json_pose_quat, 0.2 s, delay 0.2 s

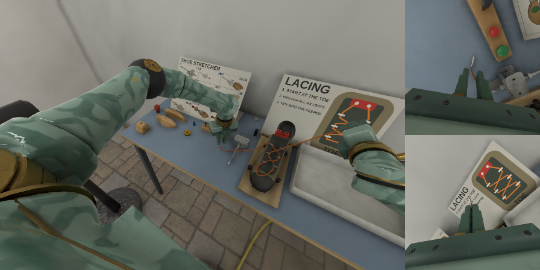R 626 -148 283, 98 8 -17, -5 -75 -66, 3. L 575 220 46, 2 1 -100, 74 -67 1, 17. Base. Camera 135 44 573, 58 37 -72, 54 -84 0
{"right": {"position": [0.626, -0.148, 0.283], "rotation": [0.255, -0.724, 0.245, -0.593], "gripper": 0.003}, "left": {"position": [0.575, 0.220, 0.046], "rotation": [0.002, 0.915, 0.404, 0.011], "gripper": 0.017}, "base": [0.000, 0.000, 0.000]}

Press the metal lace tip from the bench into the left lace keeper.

{"right": {"position": [0.636, -0.170, 0.307], "rotation": [0.256, -0.724, 0.245, -0.592], "gripper": 0.000}, "left": {"position": [0.575, 0.223, 0.029], "rotation": [-0.004, 0.913, 0.408, 0.010]}}
